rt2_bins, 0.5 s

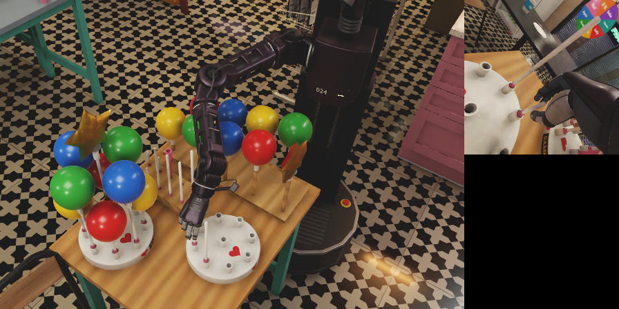R 679 -246 118, 13 -11 -99, 99 2 12, 16, tips 12 25 104, 20 54 105, 6 54 105, -8 34 55, -18 33 49. Base. Camera 1314 43 1204, -65 -20 -74, -34 94 4

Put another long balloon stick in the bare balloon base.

0 128 128 140 128 128 128 180 128 124 128 127 131 128 128 131 128 128 128 128 128 128 128 128 128 128
